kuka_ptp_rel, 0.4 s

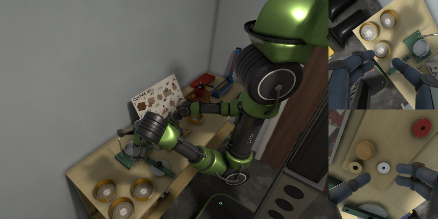R joints -26 9 71 14 -40 160, 528 16 853, 2 3 -100, -78 -62 -4, 38, tips 0 -28 129, 12 27 130, -12 27 130. L joints 42 -5 138 45 -104 115, 401 397 1156, 26 15 -95, 75 -65 10, 30, tips 0 24 146, 12 -23 147, -12 -23 147. Torso joints 792. Base. Camera -14 707 1765, 51 -59 -62, -76 -65 -1

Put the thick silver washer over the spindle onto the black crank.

R: PTP_REL {A1 -0.83, A2 0.49, A3 -0.53, A4 -0.92, A5 -0.54, A6 0.96}
R: GRIP(38.0)
L: GRIP(30.2)
